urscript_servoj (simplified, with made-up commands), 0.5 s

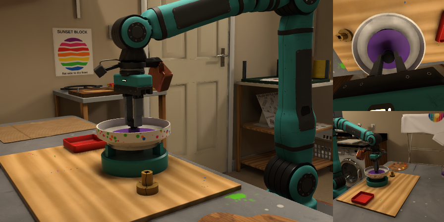R joints 32 -3 110 0 73 165, 532 -297 135, 0 0 -100, -30 -95 0, 31. Camera 1222 253 316, -83 -54 -18, -54 84 -2
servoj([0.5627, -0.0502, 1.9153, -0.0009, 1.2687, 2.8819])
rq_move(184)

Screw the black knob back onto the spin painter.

servoj([0.5640, -0.0487, 1.9150, 0.0000, 1.2701, 2.7893])
rq_move(149)
